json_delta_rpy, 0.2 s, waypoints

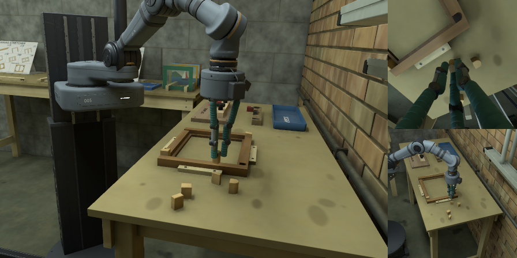R 637 179 942, 0 0 -100, 56 83 0, 16. Base. Camera 1198 -239 1208, -81 50 -29, 52 86 4

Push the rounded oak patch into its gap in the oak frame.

{"arm": {"position": {"x": -3.4, "y": 26.6, "z": 0.5}, "rotation": {"roll": 0.0, "pitch": -0.7, "yaw": -18.7}, "grip": 0.00}}
